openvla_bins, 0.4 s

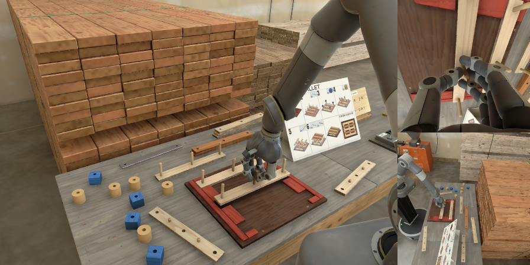R 202 145 1010, -10 78 62, -55 -56 61, 3, tips 0 -12 175, 30 -1 174, 0 15 179, -30 -2 174. Base. Camera 701, 0 -88 -48

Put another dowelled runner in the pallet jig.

128 135 132 128 127 127 0 128 128 128 128 128 128 128 128 128 128 128 128 128 128 128
